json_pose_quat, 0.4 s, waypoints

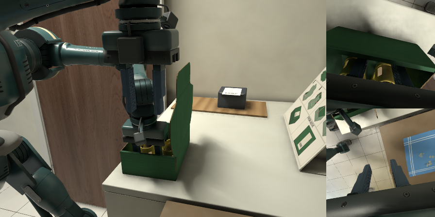R 561 -145 253, 0 1 -100, 100 -9 0, 40. L 497 38 24, 0 13 -99, -100 1 0, 47. Base. Camera 692 -508 382, -25 91 -33, 97 25 -3
{"right": {"position": [0.561, -0.145, 0.253], "rotation": [0.003, -0.738, -0.675, -0.004], "gripper": 0.040}, "left": {"position": [0.497, 0.038, 0.024], "rotation": [0.047, -0.700, 0.711, 0.046], "gripper": 0.047}, "base": [0.000, 0.000, 0.000]}

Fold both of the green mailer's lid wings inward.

{"left": {"position": [0.497, 0.038, 0.023], "rotation": [0.046, -0.699, 0.712, 0.046], "gripper": 0.060}}
